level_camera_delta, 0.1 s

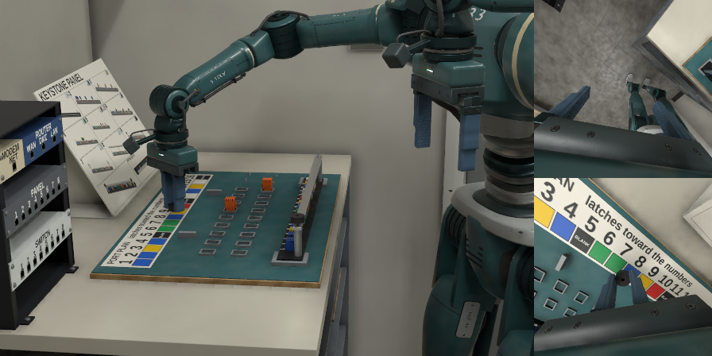R -196 561 1652, 0 100 0, -67 0 74, 23. L 227 306 1106, 0 100 0, -30 0 95, 110. Base. Camera 1487, -1 30 96, 100 2 0

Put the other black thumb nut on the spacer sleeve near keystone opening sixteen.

R534483524500492500477 L500500500 B500500500
